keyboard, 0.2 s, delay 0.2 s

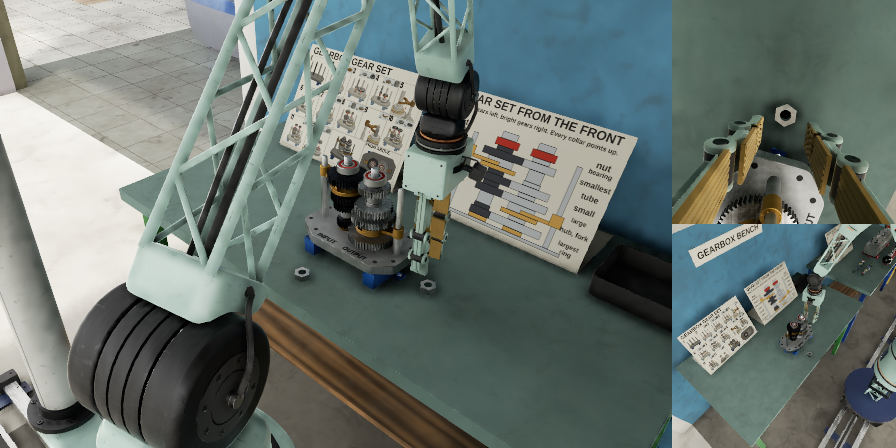R 181 713 969, -1 100 0, -56 -1 -83, 52. Camera 798, 0 55 83, 100 0 0

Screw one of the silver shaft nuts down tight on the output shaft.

> d1 f6 s1
